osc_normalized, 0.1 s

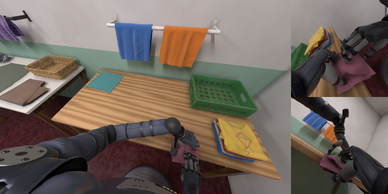R 273 -161 12, 88 4 -47, 47 3 88, 68, tips 15 6 124, 21 88 126, 4 88 125, -13 89 121, -28 90 109. L 340 -161 24, 4 -3 -100, 1 100 -3, 73, tips 15 -3 124, 21 -91 126, 4 -91 126, -12 -91 122, -28 -93 108. Base. Head 14 48. Camera 126 19 629, 65 16 -74, 24 -97 0

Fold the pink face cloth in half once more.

[0.000, 0.000, 0.000, 0.000, 0.000, 0.000, -0.42, 0.000, 0.000, 0.000, 0.000, 0.000, 0.000, 0.000, 0.000, 0.000, 0.000, 0.000, 0.000, 0.000, 0.000, 0.000, -0.011, -0.006, -0.001, 0.000, -0.004, -0.017, -0.52, 0.000, 0.000, 0.000, 0.000, 0.000, 0.000, 0.000, 0.000, 0.000, 0.000, 0.000, 0.000, 0.000, 0.000, 0.000, 0.000, 0.000, 0.000, 0.000, 0.000]
